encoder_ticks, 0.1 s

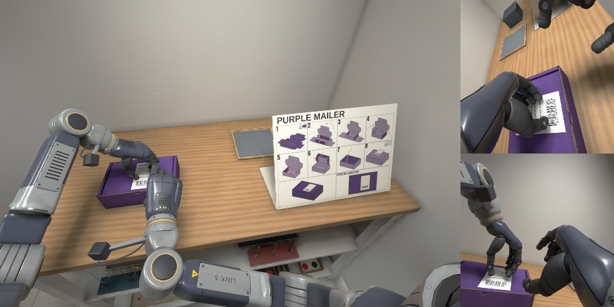R joints -21 26 -51 96 -65 -74 89, 488 123 169, 81 26 -52, 58 -26 77, 40, tips 15 9 124, 15 84 125, 7 43 74, -10 40 66, -22 39 60. L joints 30 64 -44 61 73 -92 -56, 592 183 96, -1 3 -100, -30 95 3, 31, tips 15 -24 124, 21 -70 125, 4 -70 126, -12 -70 122, -28 -73 109. Torso joints 530. Base. Head -10 42. Camera 117 -13 577, 73 -13 -67, -17 -98 0
1814,2346,1467,3146,1311,1202,3065,40,15,9,124,15,84,125,7,43,74,-10,40,66,-22,39,60,2387,2780,1547,2742,2874,1003,1415,31,15,-24,124,21,-70,125,4,-70,126,-12,-70,122,-28,-73,109,530,0,0,2048,1934,2526

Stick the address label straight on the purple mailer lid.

1814,2346,1467,3144,1311,1202,3066,40,15,9,124,15,83,125,7,43,74,-10,41,66,-21,39,60,2406,2752,1543,2788,2867,996,1429,31,15,-24,125,21,-70,125,4,-70,125,-13,-71,122,-28,-73,109,530,0,0,2048,1934,2526
